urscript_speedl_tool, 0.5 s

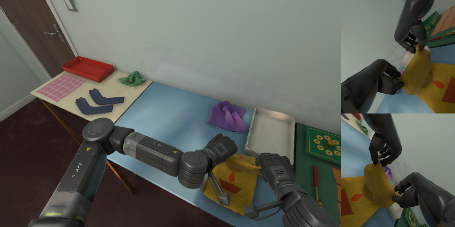R 278 543 232, 22 88 42, -10 -41 91, 4, tips 17 36 125, 23 55 127, 4 54 127, -12 47 122, -28 49 109. L 168 544 288, 22 88 42, -80 41 -44, 3, tips 16 -37 124, 22 -57 127, 4 -54 127, -13 -47 122, -27 -49 110. Base. Camera 725, -4 74 67, 100 5 0

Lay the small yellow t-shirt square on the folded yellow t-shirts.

speedl(in_tool([0.004, -0.006, 0.002, -0.01, 0.00, 0.01]), a=5) # right
rq_move(255) # right
set_thumb([0.000, 0.000, 0.000]) # right
set_index([0.000, 0.000, 0.000]) # right
set_middle([0.000, 0.000, 0.000]) # right
set_ring([0.000, 0.000, 0.000]) # right
set_little([0.000, 0.000, 0.000]) # right
speedl(in_tool([0.004, 0.007, 0.003, 0.01, 0.00, 0.00]), a=5) # left
rq_move(255) # left
set_thumb([0.000, 0.000, 0.000]) # left
set_index([0.000, 0.000, 0.000]) # left
set_middle([0.000, 0.000, 0.000]) # left
set_ring([0.000, 0.000, 0.000]) # left
set_little([0.000, 0.000, 0.000]) # left
set_base([0.000, 0.000, 0.000])
